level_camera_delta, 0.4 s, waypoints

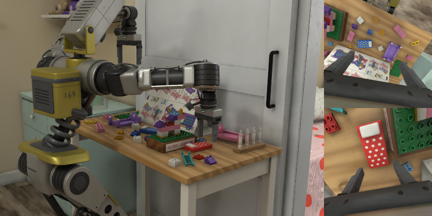R 186 453 1531, 0 100 0, -59 0 81, 72. L -143 175 1743, 0 100 0, -74 0 68, 110. Base. Camera 498, 0 21 98, 100 -1 0

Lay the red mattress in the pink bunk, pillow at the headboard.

R494521498500499500500 B500500500
